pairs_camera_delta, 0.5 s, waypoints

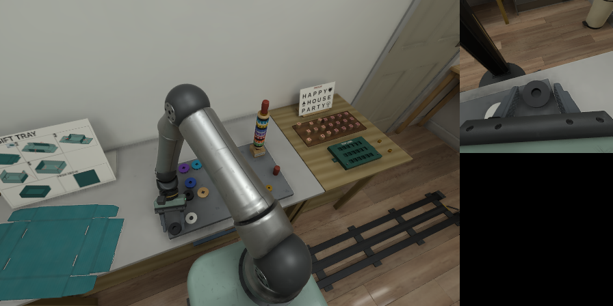R -215 287 759, 10 99 14, -99 11 -9, 59. Base. Head -19 52. Camera 818, 0 -61 -79

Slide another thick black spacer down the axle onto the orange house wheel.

position x=+0 y=+1 z=+1 rotation rx=+0.0 ry=+0.3 rz=+0.7 grip=-24 | base forward=+0 left=+0 turn_left=+0.0 | head pan=-0.2 tilt=-0.1
